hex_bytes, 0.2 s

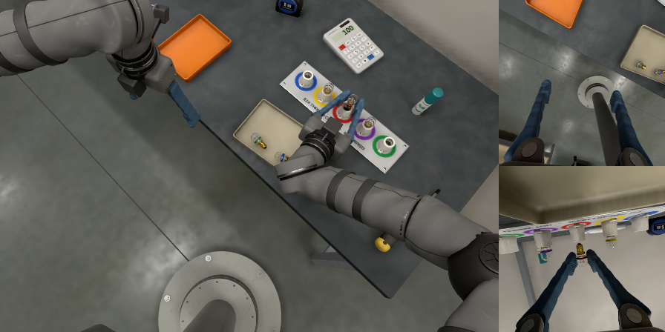R 242 657 347, 58 25 78, -80 0 60, 20. L -173 578 296, 0 100 0, 89 0 -45, 124. Camera 1531, 0 96 28, 100 0 0

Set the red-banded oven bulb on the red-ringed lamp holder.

81C7FF80D800800800E208007FF800800800800000
